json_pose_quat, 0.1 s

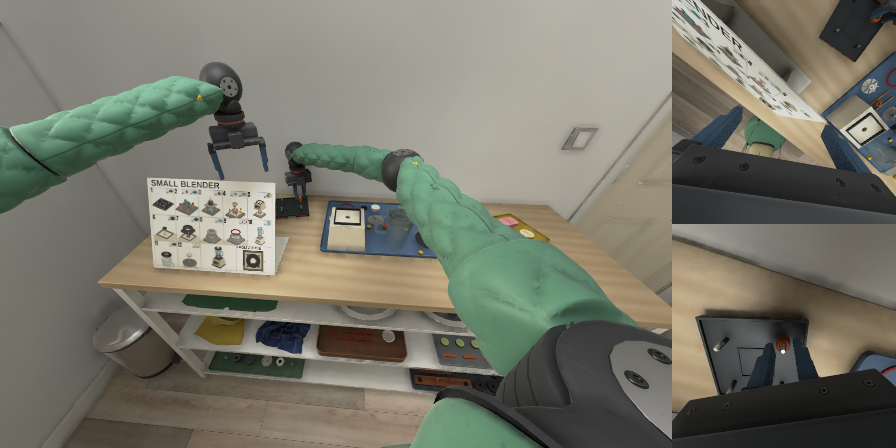R 1051 -278 43, 0 0 -100, -1 -100 0, 26. L 800 -56 319, 0 0 -100, 0 -100 0, 110. Base. Camera 148 -39 595, 71 -34 -62, -42 -91 0
{"right": {"position": [1.051, -0.278, 0.043], "rotation": [0.002, -1.000, 0.006, 0.002], "gripper": 0.026}, "left": {"position": [0.800, -0.056, 0.319], "rotation": [0.001, -1.000, 0.000, 0.002], "gripper": 0.110}, "base": [0.000, 0.000, 0.000]}

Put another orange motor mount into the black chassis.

{"right": {"position": [1.037, -0.289, 0.099], "rotation": [0.001, -1.000, 0.031, 0.001]}, "left": {"position": [0.799, -0.056, 0.320]}}
